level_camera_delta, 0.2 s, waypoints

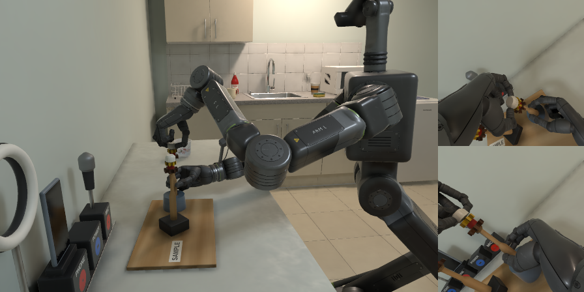R -140 365 876, -47 9 -88, -88 0 47, 12, tips 16 32 124, 24 58 125, 7 59 125, -10 43 56, -22 42 51. L -141 255 870, -1 100 0, 100 1 4, 8, tips 11 -30 107, 24 -63 108, 6 -45 70, -10 -41 62, -22 -41 56. Base. Camera 453, 0 27 96, 100 1 0

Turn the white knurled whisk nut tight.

R500500500500500500488t503521493i498489496m499489495r500500500l500500500 L500500500500500500492t499492498i501507497m500500499r500500500l500500500 B500500500
